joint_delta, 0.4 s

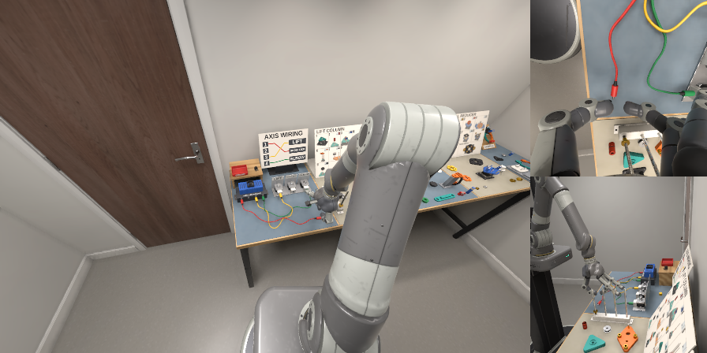R joints 13 25 -1 125 -4 25 -34, 519 -115 911, 15 -4 -99, 97 21 14, 15, tips 0 -20 158, 30 124 157, 0 18 160, -30 118 163. Torso joints 782. Camera 22 157 1654, 71 0 -71, 1 -100 0

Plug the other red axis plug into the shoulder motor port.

R457534470487493497557499t500500500i500500500m500499500r500504496
